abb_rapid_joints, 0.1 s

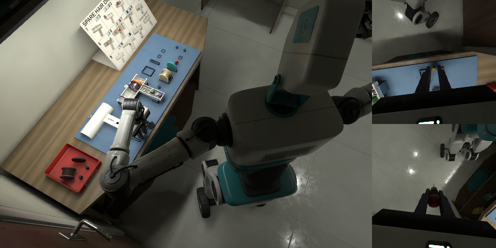R joints 127 75 -92 115 -66 116 -123, 331 -359 290, 0 0 -100, 20 98 0, 29. L joints 86 113 -99 128 -97 79 -113, 234 476 39, 0 0 -100, -79 61 0, 22. Torso joints 328. Base. Camera -255 363 1091, 43 -8 -90, -19 -98 0
T_ROB_R: MoveAbsJ [126.6,75.3,-91.8,114.9,-65.8,115.6,-123.4], vmax, fine, tool0;
T_ROB_R: g_MoveTo 28.8;
T_ROB_L: MoveAbsJ [86.1,113.5,-99.1,128.1,-96.6,79.1,-112.7], vmax, fine, tool0;
T_ROB_L: g_MoveTo 21.7;
Set_torso [328.2];
Set_base [0.0,0.0,0.0];

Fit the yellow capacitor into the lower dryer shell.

T_ROB_R: g_MoveTo 0.2;
T_ROB_L: g_MoveTo 0.0;
Set_base [0.1,0.0,0.0];
